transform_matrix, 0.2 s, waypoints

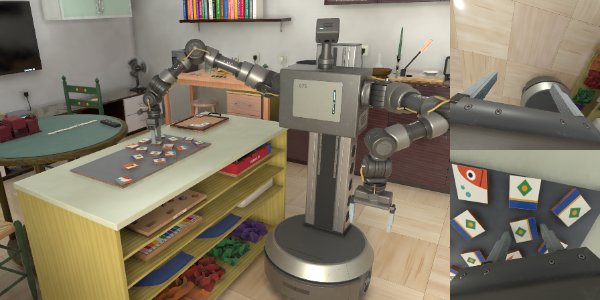R 372 -730 774, -1 0 -100, -92 -39 1, 61. L 480 344 685, 0 0 -100, 0 -100 0, 110. Base. Camera 1676 592 1375, -77 -54 -34, -56 83 -3
right matrix: 0.390 -0.921 -0.006 0.372 -0.921 -0.390 -0.001 -0.730 -0.001 0.006 -1.000 0.774; gripper: 0.061
left matrix: 1.000 0.000 -0.001 0.480 0.000 -1.000 0.000 0.344 -0.001 0.000 -1.000 0.685; gripper: 0.110
base: 0.000 0.000 0.000

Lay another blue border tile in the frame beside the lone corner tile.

right matrix: 0.382 -0.924 0.000 0.372 -0.924 -0.382 -0.002 -0.730 0.002 0.000 -1.000 0.768
left matrix: 1.000 -0.001 -0.001 0.480 -0.001 -1.000 0.000 0.344 -0.001 0.000 -1.000 0.686
base: 0.000 0.000 0.001
